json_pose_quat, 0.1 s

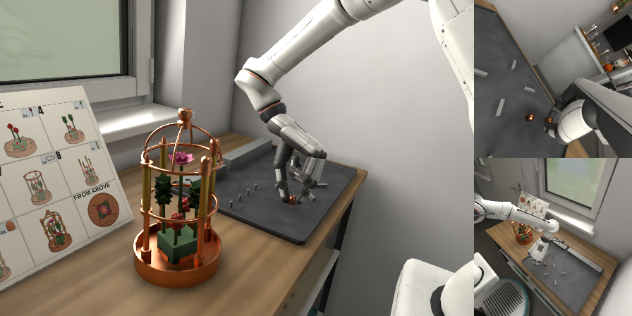R 445 -228 49, -7 24 -97, -96 -28 0, 2, tips 22 49 177, 23 83 179, 9 62 96, -14 57 85, -30 57 77. Base. Camera 228 486 412, 44 -82 -36, -86 -50 11
{"arm": {"position": [0.445, -0.228, 0.049], "rotation": [0.078, -0.792, 0.597, 0.102], "gripper": 0.002, "thumb": [0.022, 0.049, 0.177], "index": [0.023, 0.083, 0.179], "middle": [0.009, 0.062, 0.096], "ring": [-0.014, 0.057, 0.085], "little": [-0.030, 0.057, 0.077]}, "base": [0.000, 0.000, 0.000]}

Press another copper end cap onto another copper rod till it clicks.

{"arm": {"position": [0.445, -0.228, 0.048], "rotation": [0.077, -0.792, 0.596, 0.103], "gripper": 0.000, "thumb": [0.023, 0.057, 0.175], "index": [0.024, 0.075, 0.176], "middle": [0.009, 0.062, 0.092], "ring": [-0.014, 0.058, 0.081], "little": [-0.030, 0.058, 0.074]}}
